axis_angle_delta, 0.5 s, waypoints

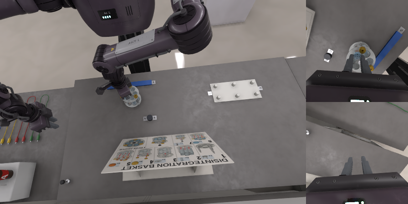R 420 -386 157, 0 0 -100, -94 -35 0, 25. L 314 -60 110, 0 0 -100, -94 -35 0, 20. Base. Camera 673 86 790, -40 -2 -92, 14 99 -9

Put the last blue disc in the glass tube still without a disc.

right position: 0.0 0.0 0.0
left position: 0.0 0.0 -1.5; rotation: 0.47 -0.88 -0.08 0.4; gripper: 3.5
base: 0.0 0.0 0.0
